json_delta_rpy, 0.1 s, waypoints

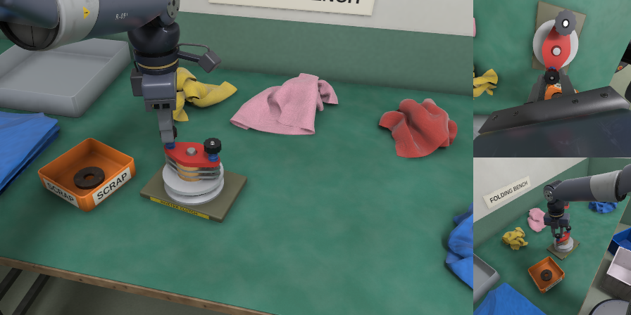R 575 -39 129, 0 -1 -100, -93 -36 1, 29. Camera 37 -313 559, 74 21 -64, 27 -96 0

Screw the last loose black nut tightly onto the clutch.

{"arm": {"position": {"x": 0.3, "y": 0.3, "z": -0.2}, "rotation": {"roll": 0.0, "pitch": -0.1, "yaw": 0.7}, "grip": 0.00}}
